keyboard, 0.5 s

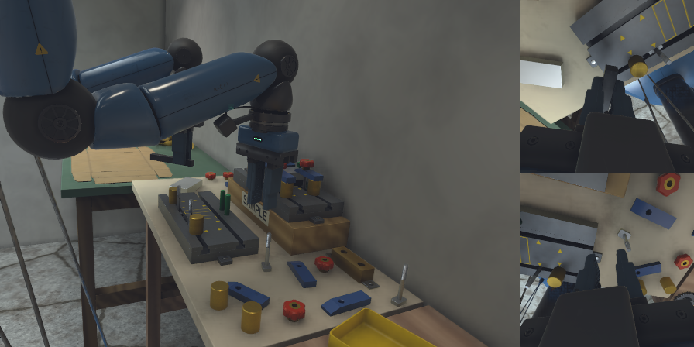R 21 216 613, 0 100 1, 76 1 -65, 24. L -163 211 837, -1 100 0, -30 0 -95, 13. Base. Camera 1046, 2 27 96, 100 -8 0

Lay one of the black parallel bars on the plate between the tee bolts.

R> d14 f22 s24 e7 L> d63 f18 s73 q39 x13
